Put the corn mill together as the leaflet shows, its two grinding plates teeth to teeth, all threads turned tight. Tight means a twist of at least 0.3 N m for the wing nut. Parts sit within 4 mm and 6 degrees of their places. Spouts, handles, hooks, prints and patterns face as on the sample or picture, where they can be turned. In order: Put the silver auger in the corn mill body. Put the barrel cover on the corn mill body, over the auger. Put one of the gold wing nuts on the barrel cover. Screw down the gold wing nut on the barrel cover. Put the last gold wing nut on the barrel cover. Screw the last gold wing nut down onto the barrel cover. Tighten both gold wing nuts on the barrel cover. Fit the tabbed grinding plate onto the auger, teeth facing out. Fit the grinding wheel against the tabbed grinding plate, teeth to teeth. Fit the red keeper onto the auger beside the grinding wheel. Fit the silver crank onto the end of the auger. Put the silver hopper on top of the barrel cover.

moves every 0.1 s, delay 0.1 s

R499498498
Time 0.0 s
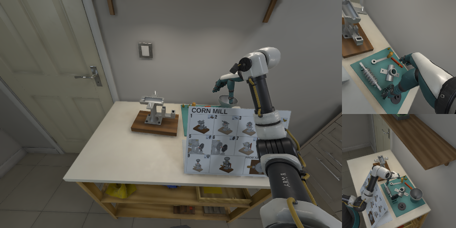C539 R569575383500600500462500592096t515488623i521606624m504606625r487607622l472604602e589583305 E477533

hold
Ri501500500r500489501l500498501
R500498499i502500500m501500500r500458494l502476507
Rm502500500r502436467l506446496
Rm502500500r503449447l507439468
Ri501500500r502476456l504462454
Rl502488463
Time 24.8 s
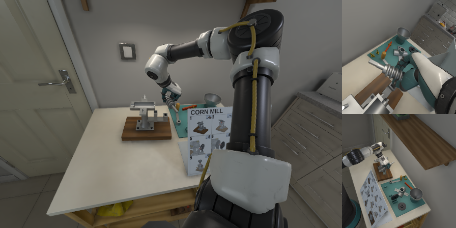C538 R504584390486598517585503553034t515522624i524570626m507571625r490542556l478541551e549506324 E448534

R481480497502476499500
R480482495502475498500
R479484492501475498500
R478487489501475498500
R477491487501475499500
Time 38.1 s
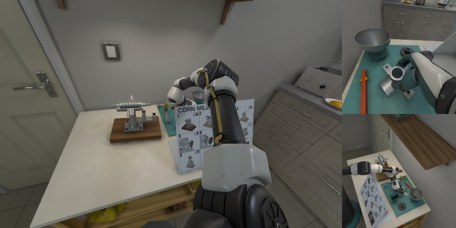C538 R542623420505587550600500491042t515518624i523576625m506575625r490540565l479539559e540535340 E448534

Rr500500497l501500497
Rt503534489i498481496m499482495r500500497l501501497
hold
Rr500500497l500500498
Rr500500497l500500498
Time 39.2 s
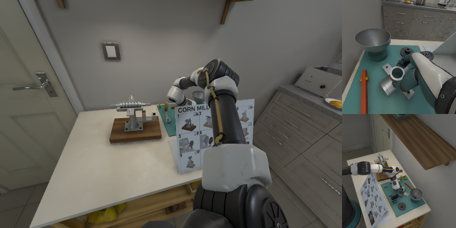C539 R543620420505587549600500491040t514519624i523575625m505574625r491541557l479541552e542533339 E448534

R497467494
R493463492500499500500
R487462489500497500500r500502499
R483461486500496500500
R479459483500496500500
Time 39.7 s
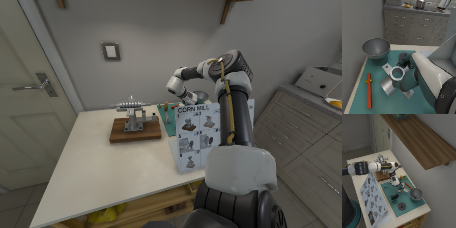C539 R538605417503587549600500494040t514519624i523575625m505574625r490542556l478541551e548525335 E448534

R477458480500495500500
R477458477500494500500
R478457476500494499500
R479457475500494500500
R480458474501494500500
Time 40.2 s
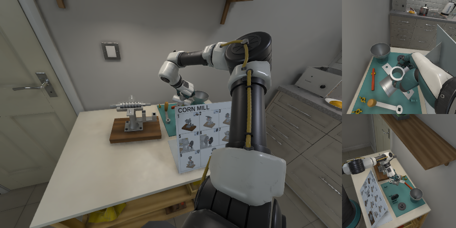C538 R526584407498587549600499504040t514519624i523575625m505574625r490543556l478541551e552513328 E448534

R481458473501494500500
R482459474501494500500
R484462475501494500500
R488468478501495501500
R492475484500497501500
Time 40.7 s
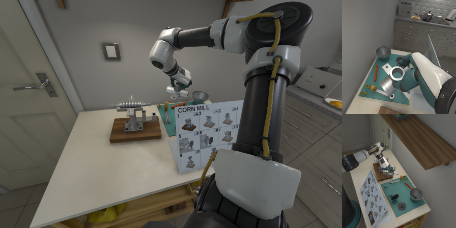C538 R516564394493586550599499515040t514519624i523575625m505574625r490543556l478541551e554502319 E448534

R495483490500498500500
R497491495
R499495497
hold
hold
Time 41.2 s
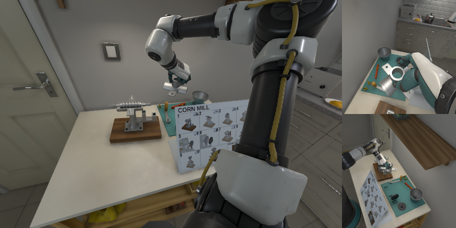C538 R514559391491586550598500518040t514519624i523575625m505574625r490543556l478541551e554500317 E448534

B499499504
Rt506534489m501482494 B497496515
B494491530
B491486545
B489482556
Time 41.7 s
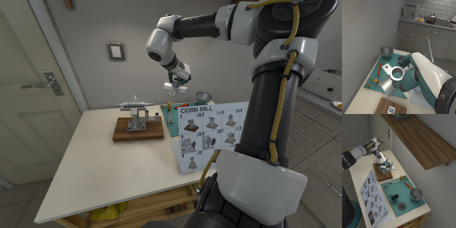C538 R514559391491586550598499518040t515519624i523575625m506574625r490543556l478541551e554500318 E448534

B487480564
B486479569
B487479569
B488480565
B489482558
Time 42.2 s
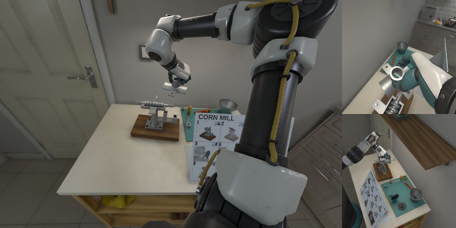C538 R514559391491586550598500518040t515519624i523575625m507574625r490543556l478541551e552500318 E448534

B491486547
B493490533
B497495516
hold
hold
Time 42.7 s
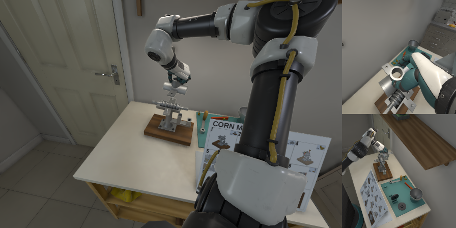C539 R514559391491586550598500518040t515519624i523575625m507574625r490543556l478541551e553499316 E448534

hold
hold
R501497498
R499499494500499500500
R496502490500498500500
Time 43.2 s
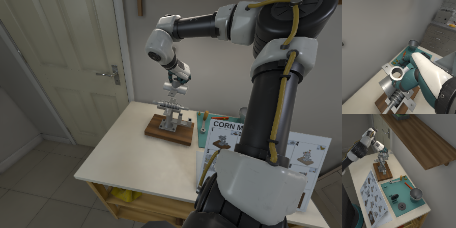C538 R514560390491586550598500518040t515519624i523575625m507574625r490543556l478541551e554500316 E448534

R493507484500497500500
R491512481499496500500
R491513481499496500500
R493511484499496500500
R496506489
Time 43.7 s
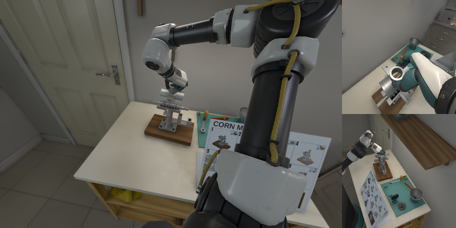C538 R510567383488587548597500524040t515519624i523575625m507574625r490543556l478541551e554500316 E448534

R498501494
hold
hold
hold
R500497497
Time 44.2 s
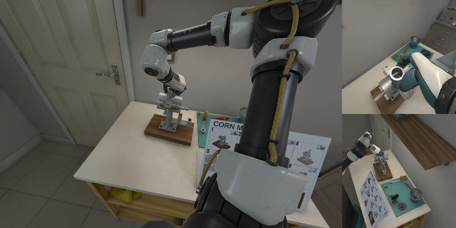C538 R509569382487587547597500526040t515519624i523575625m507574625r490543556l478541551e554500317 E448534

R500499497
R500500497
R500501497
R500501497501500501500
R500502497
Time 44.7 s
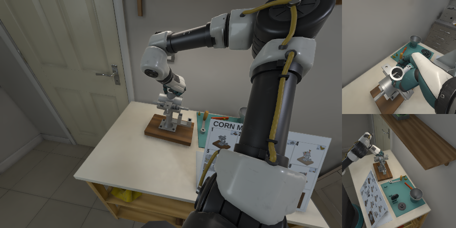C538 R509571381487587548597500526040t515519624i523575625m507574625r490543556l478541551e554500317 E448534

R500501497
R500501498
R500501498
R500502498
R500502498
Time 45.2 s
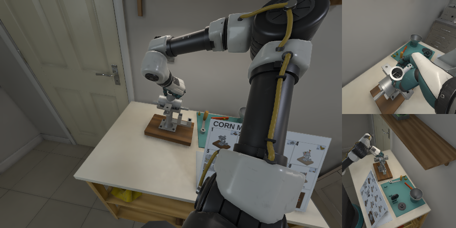C538 R509573381487587548597501526040t515519624i523575625m507574625r490543556l478541551e554501318 E448534

R500501498
R500501497
R500501497
R500501498
R500501498
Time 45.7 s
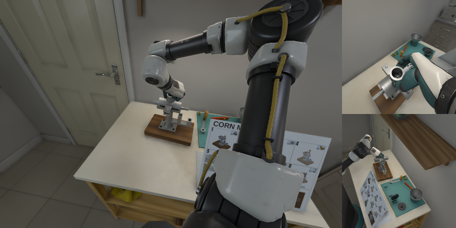C538 R509576381487587548597501526040t515519624i523575625m507574625r490543556l478541551e553502319 E448534

R500501498
R500500497
R500498497
R500498498
hold
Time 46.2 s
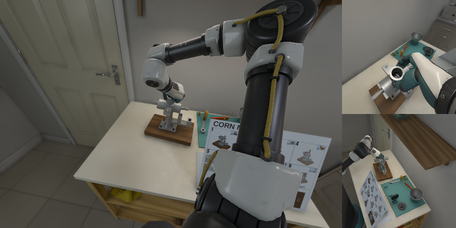C538 R509578381487587548597501526040t515519624i524575625m507574625r490543556l478541551e553503320 E448534

hold
R500497497
hold
hold
hold
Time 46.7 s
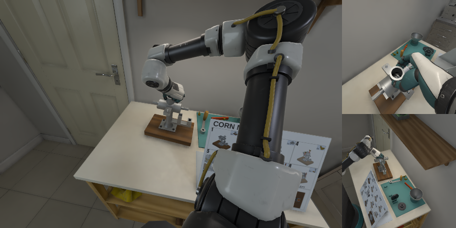C538 R509578381487587548597500526040t516519624i524575625m507574625r490543556l478541551e553503320 E448534

hold
hold
hold
R500496498
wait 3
Rt503533490i498483496m499483494
R500498498t501516497i499492499m499492498
Rt500499500i500501500m501500500
Rt500498500i500502500m500502500
